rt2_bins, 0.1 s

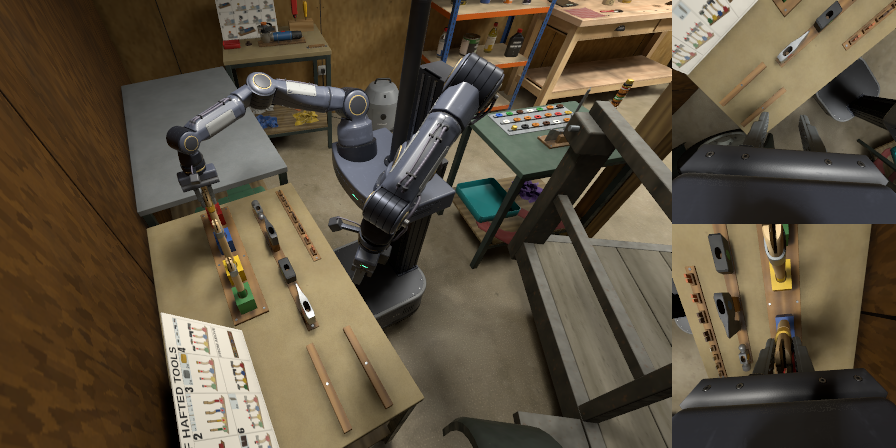R 657 -78 1000, 0 10 -99, 100 0 0, 24. L 375 428 1083, 12 -12 -98, -71 -71 0, 43. Base. Camera 622 800 1746, -30 -60 -74, -89 45 -1

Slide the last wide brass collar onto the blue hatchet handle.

0 128 128 128 128 128 128 252 128 128 128 128 128 128 155 128 128 128
